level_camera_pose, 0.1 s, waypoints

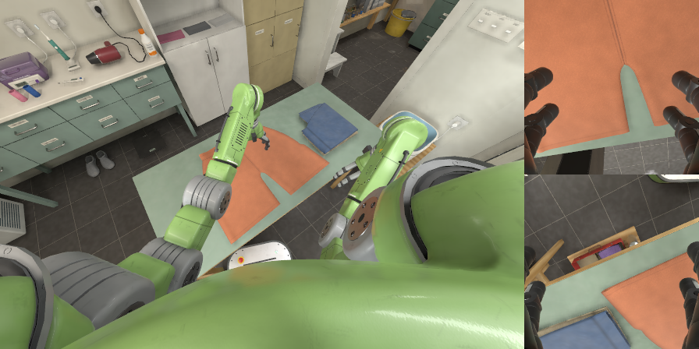R 361 605 296, 0 100 0, -98 0 -20, 126, tips 18 -74 147, 18 74 147, -18 74 147, -18 -74 147. L -44 613 436, 0 100 -1, 93 0 36, 103, tips 18 60 147, 18 -59 147, -18 -59 147, -18 59 147. Base. Head -12 63. Camera 804, 0 89 45, 100 0 0
R590651324500600500402500480126t500500500i500500500m500500500r500500500 L489653359500600499593500536103t500500500i500500500m500500500r500500500 B500500500 E500500

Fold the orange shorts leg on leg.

R591651324500600500402500480126 L485655360500600500588500548089t500495500i500511500m500511500r500489500 B500501499 E497501
